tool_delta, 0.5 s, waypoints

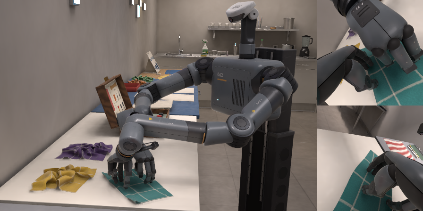R -44 541 1253, 0 100 -1, 53 -1 -85, 39, tips 17 19 123, 26 74 125, 6 75 124, -13 40 66. L -121 539 1204, 0 100 1, 52 1 -85, 39, tips 16 -19 124, 26 -75 125, 6 -75 125, -13 -40 66. Base. Camera 1415, 0 21 98, 100 -1 0

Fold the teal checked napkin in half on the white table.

R499500509500500500501t500500500i500500500m500499500r500500500 L500500510500500500499t500500500i500500500m500501500r500500500 B500500500
